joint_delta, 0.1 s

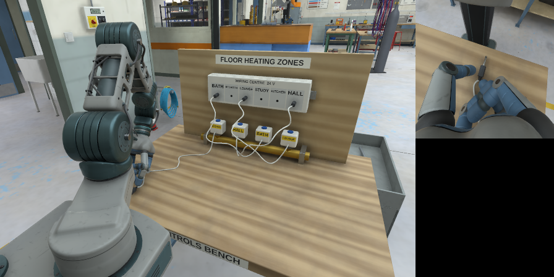R joints -31 14 40 114 -12 66 -35, 371 176 27, -64 -11 -76, 34 85 -41, 16, tips 0 -38 157, -23 0 96, 0 -4 145, 16 0 126. Torso joints 575. Base. Camera -157 -320 516, 83 34 -45, 37 -93 -3

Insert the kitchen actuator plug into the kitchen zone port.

R495489526503510467492485t500500500i499500502m500496496r501500499 B500500500
